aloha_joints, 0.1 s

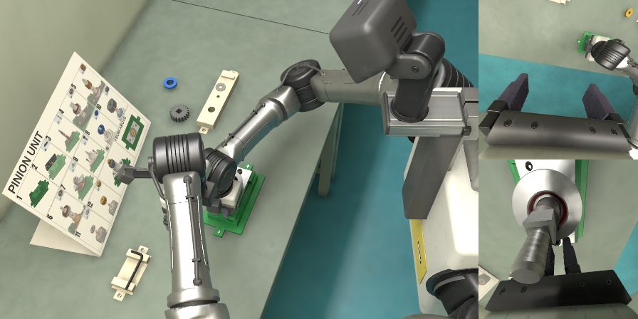R joints 46 36 -61 104 57 -97 -19, 480 -172 72, 0 0 -100, -97 24 0, 18. L joints 99 19 -78 97 98 -99 -117, 492 6 399, 4 -8 -100, -29 -96 6, 94. Torso joints 452. Base. Camera 320 497 1285, 9 -55 -83, -100 -6 -6
[1.720, 0.324, -1.363, 1.687, 1.716, -1.723, -2.039, 1.00, 0.809, 0.626, -1.072, 1.820, 0.987, -1.700, -0.328, 0.19, 0.452, 0.000, 0.000, 0.000]

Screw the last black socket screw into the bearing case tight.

[1.720, 0.324, -1.363, 1.687, 1.716, -1.723, -2.039, 1.00, 0.860, 0.659, -1.157, 1.846, 1.028, -1.650, -0.787, 0.19, 0.452, 0.000, 0.000, 0.000]
